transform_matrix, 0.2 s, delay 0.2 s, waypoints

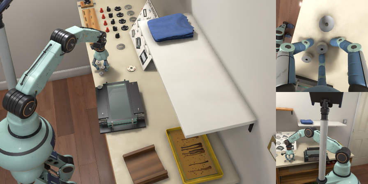R 421 472 15, 0 0 -100, 100 -1 0, 46, tips 0 -31 146, 27 15 147, -27 15 147. Base. Camera 318 -1151 1491, 14 67 -73, 97 -23 -3
matrix: 0.007 1.000 -0.001 0.421 1.000 -0.007 0.003 0.472 0.003 -0.001 -1.000 0.015; gripper: 0.046; thumb: 0.000 -0.031 0.146; index: 0.027 0.015 0.147; middle: -0.027 0.015 0.147
base: 0.000 0.000 0.000

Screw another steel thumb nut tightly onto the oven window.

matrix: 0.007 1.000 -0.001 0.420 1.000 -0.007 0.003 0.472 0.003 -0.001 -1.000 0.016; gripper: 0.032; thumb: 0.000 -0.024 0.146; index: 0.020 0.012 0.147; middle: -0.020 0.012 0.147
